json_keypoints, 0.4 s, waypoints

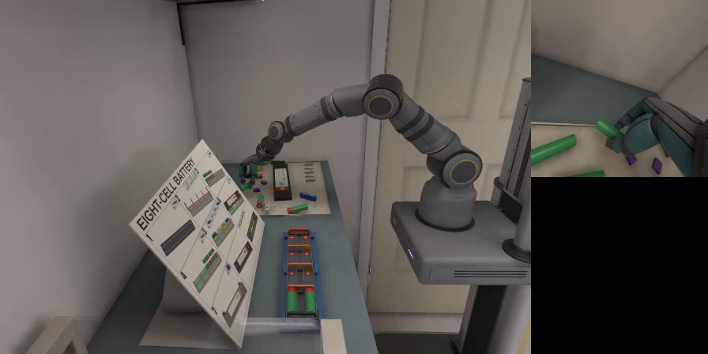R 627 -150 915, 14 20 -97, 81 -58 0, 5, tips 13 27 104, 13 52 106, 5 37 56. Base. Camera 461 853 1389, 9 -91 -41, -100 -8 -6
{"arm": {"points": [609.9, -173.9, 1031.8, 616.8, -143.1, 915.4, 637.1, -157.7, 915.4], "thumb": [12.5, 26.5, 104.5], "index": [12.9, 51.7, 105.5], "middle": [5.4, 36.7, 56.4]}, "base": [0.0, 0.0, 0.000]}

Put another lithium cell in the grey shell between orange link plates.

{"arm": {"points": [607.6, -172.4, 1036.7, 616.0, -143.5, 920.1, 632.3, -155.1, 920.1], "thumb": [14.5, 39.5, 100.5], "index": [14.7, 38.5, 100.1], "middle": [5.4, 36.8, 53.1]}}
